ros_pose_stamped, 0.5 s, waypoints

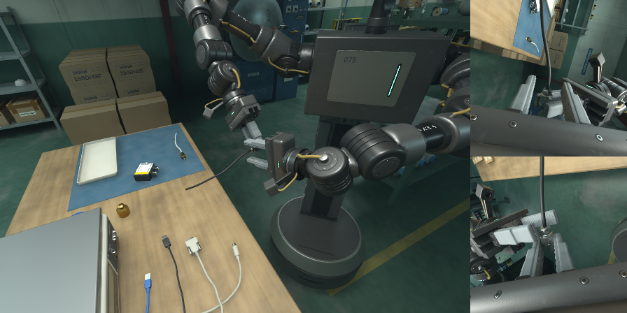R 476 -269 199, 43 60 -68, -40 -55 -74, 17. L 505 -279 197, -45 -86 -23, -13 -19 97, 40. Camera 961 -152 513, -77 -29 -57, -33 94 -3
right_pose: {position: {x: 0.4757, y: -0.2692, z: 0.1989}, orientation: {x: -0.871, y: 0.282, z: -0.122, w: 0.383}}
right_gripper: {position: 0.0172}
left_pose: {position: {x: 0.5048, y: -0.2792, z: 0.1968}, orientation: {x: 0.760, y: -0.197, z: -0.137, w: 0.604}}
left_gripper: {position: 0.0399}

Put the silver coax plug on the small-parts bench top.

right_pose: {position: {x: 0.4687, y: -0.2913, z: 0.1929}, orientation: {x: -0.874, y: 0.294, z: -0.115, w: 0.369}}
right_gripper: {position: 0.0000}
left_pose: {position: {x: 0.5145, y: -0.2598, z: 0.2022}, orientation: {x: 0.760, y: -0.197, z: -0.137, w: 0.604}}
